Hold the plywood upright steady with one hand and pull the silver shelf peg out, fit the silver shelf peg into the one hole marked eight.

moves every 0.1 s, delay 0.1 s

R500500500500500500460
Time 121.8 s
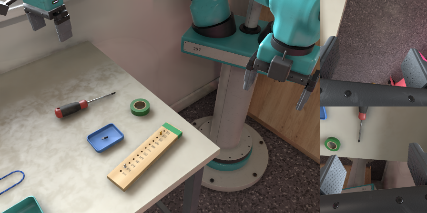C544 R422594424500600500418500557094 L551592358500600500582500443094

R505503494500500500460 L496504503503497501500
R512507485500501500460 L489509507506491501500
R519511475500501500460 L482515512510486502500
R524513468499501500460 L476520516514482503500
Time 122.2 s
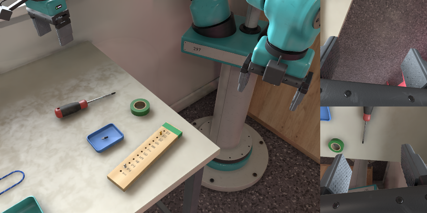C544 R426596419500600501418500558071 L548595360498600506587504451094

R527517464499501501460 L473523517516480503500
R528518463499502501460 L471524517516479503500
R528518464 L472523517516479504500
R527518464500501500500 L473523517516479504500
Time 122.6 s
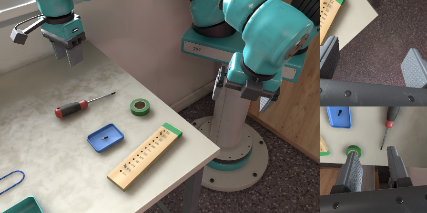C544 R437604403499600500420500560035 L536605368489595527597517482094

R526518465499502500500 L473522515516479504500
R527520465 L472523515516479504500
R527521465499501500500 L472523515516479504500
R527522465499502500500 L472523515516480503500
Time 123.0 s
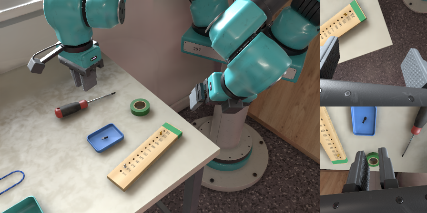C544 R449612387499600499421500561017 L524615375472586543596522518094

R526523465 L472524514516479503500
R525524467499501501500 L473524513516479504500
R525527467499501501500 L473525512516479504500
R524528469499502500500 L474525511515479504500
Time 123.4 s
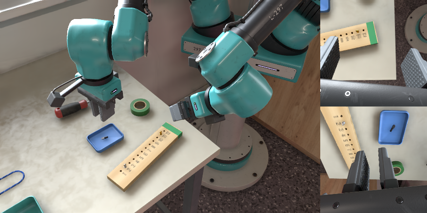C544 R460623372498600498422500563017 L511626381454572551584517552094

R522532471 L474527510515479504500
R519535475499501500500 L476527509515479504500
R513535482 L480525506514481503500
R507527491499501501500 L486518503510486502500
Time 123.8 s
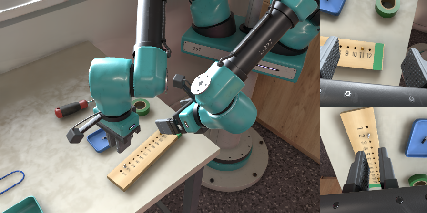C544 R469638360498600498424500565017 L500637386435558549563505578094

R503516497 L492511501506492502500
R501506499
L500501500
hold
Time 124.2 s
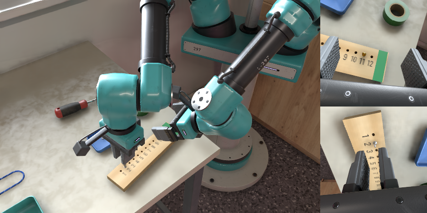C544 R470643358497600497424500565017 L497641386429553546554500584094

R499500500500500500496
R497505497 L497506496
R492512493 L491515489500499500500
R492516493 L490519489
R497516497 L494517496
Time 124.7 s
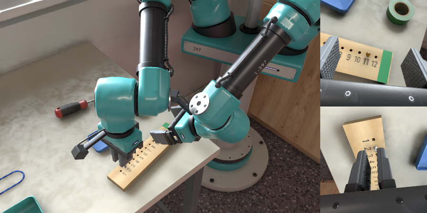C544 R469646357497600497424500565013 L495644384428553546554500584094

R500514499500499500500 L498514500
R500513500 L500512500501500499500
R500509500 L500511500502500498500
R500506500 L500514502504500497500
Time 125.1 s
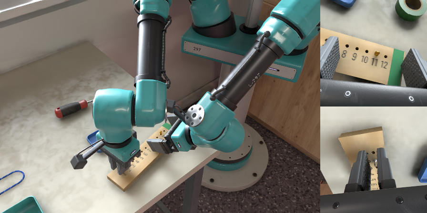C544 R468652356498600497424500565013 L494650383428552546554500584094

R500503500 L501516503
L501516504
hold
hold
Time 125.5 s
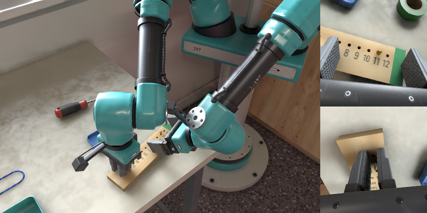C544 R468654356498600497424500565013 L494650382427551546553500584094

R499501499500500500486
hold
R500500500
hold
R500500500
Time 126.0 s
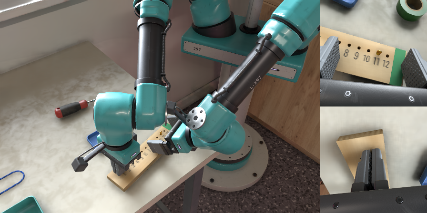C544 R468654356498600497424500565001 L494650382427551546553500585094

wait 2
R500498500500498500500
R501497500500493500500
R502496499501484500500
R502495499501477500500
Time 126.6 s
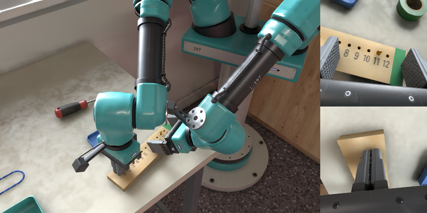C544 R468654356497600496421500561001 L494650382427551546553500585094

R503495499500474500500
R502495499500476500500
R500494500501496500500
R498494501501518499500
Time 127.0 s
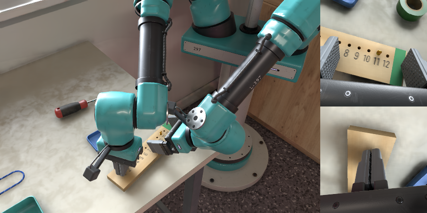C544 R469654355499600496405500531001 L494650382427551546553500584094

R497493501500528499500
R497492501500528500500
R498489501501519500500
R499488500
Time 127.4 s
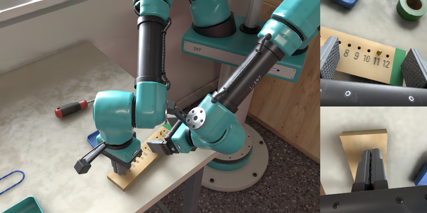C544 R468653356498600497420500560001 L494650382427551546553500584094

R500496500
hold
R500501500500500500500
hold
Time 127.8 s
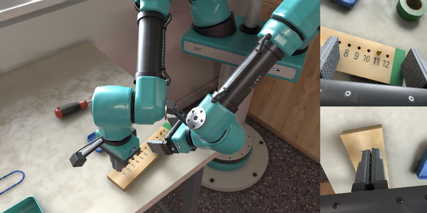C544 R468650356498600497424500565001 L494650382427551546553500584094

L500515505
R501501501 L500508504501500496500
R503501504 L502500505500500498500
R505500506 L511494512500500499500
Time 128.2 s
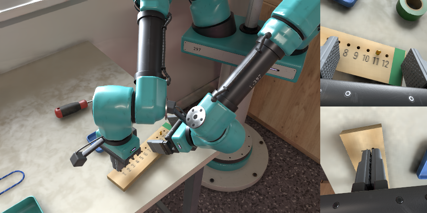C544 R468650357498600497424500565001 L494650382428552545553500585094

R507499508 L522491519
R510499512 L528494525
R513500516 L528500527
R517500520 L523503524
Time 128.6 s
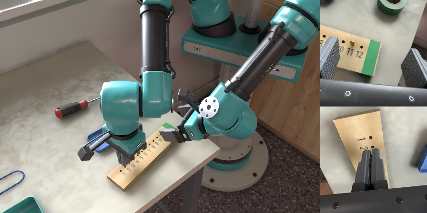C544 R472650361498600497424500565001 L504647391428552545553500585094

R519501523 L515506517
R519501523 L507507509501501499500
R517502521 L503508503
R513503515 L501507501502500498500
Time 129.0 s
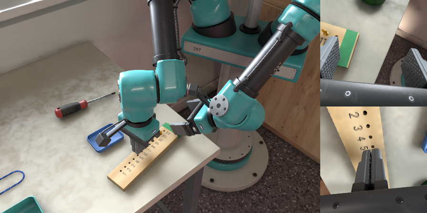C544 R480650371498600497424500565001 L509649397428553546554500584094

R508504510 L500509501
R503503505 L500509501503500498500
L500509502
hold
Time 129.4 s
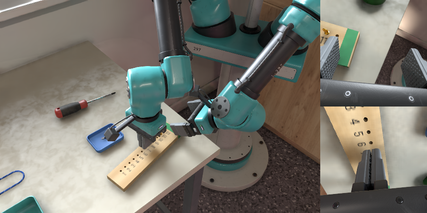C544 R483651374498600497424500565001 L510650397428552545553500585094

hold
R500500499
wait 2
R499502500
R499504500
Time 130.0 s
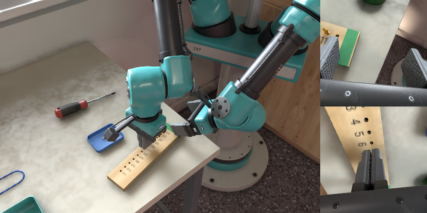C544 R483651374498600497424500565001 L509650397427552545553501585094

R500505499
R500504499
hold
hold
R500507500
